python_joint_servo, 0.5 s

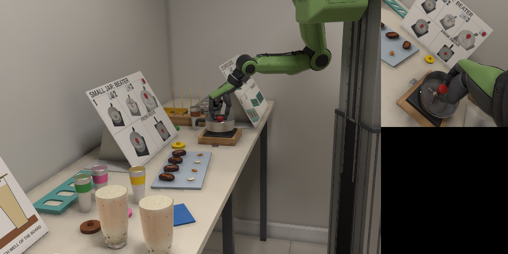R joints -25 17 119 -59 26, 351 -246 93, 0 0 -100, 97 -24 0, 13, tips 11 27 124, 17 65 125, 7 44 73, -10 41 65. Torso joints 905. Base. Camera 621 1272 510, -10 -95 -28, -99 11 -5
arm.servo_j([-0.428, 0.292, 2.075, -1.030, 0.451])
arm.gripper.move(0.013)
arm.move_thumb(0.011, 0.027, 0.124)
arm.move_index(0.017, 0.065, 0.125)
arm.move_middle(0.007, 0.044, 0.073)
arm.move_ring(-0.010, 0.041, 0.065)
torso.move(0.905)
base.move(0.000, 0.000, 0.000)

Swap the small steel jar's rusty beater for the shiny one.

arm.servo_j([-0.427, 0.293, 2.075, -1.032, 0.453])
arm.gripper.move(0.020)
arm.move_thumb(0.008, 0.023, 0.125)
arm.move_index(0.021, 0.069, 0.125)
arm.move_middle(0.007, 0.044, 0.072)
